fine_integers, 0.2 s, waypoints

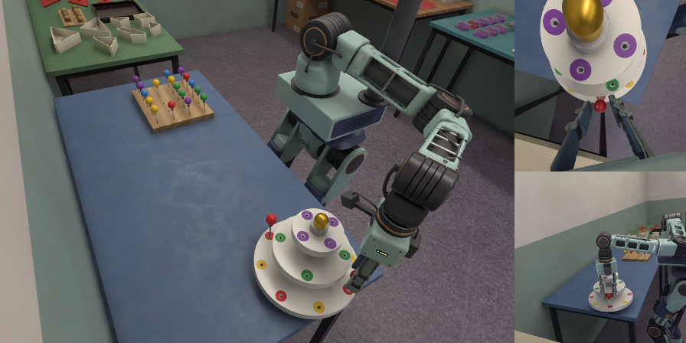R 276 495 114, 3 -3 -100, -85 -53 -1, 40. Base. Camera 648 637 701, -40 -59 -70, -86 51 7
27617,49475,11404,27389,-15196,660,4050,0,0,0

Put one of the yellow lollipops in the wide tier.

27602,49583,13623,27398,-15204,656,4052,-8,0,0
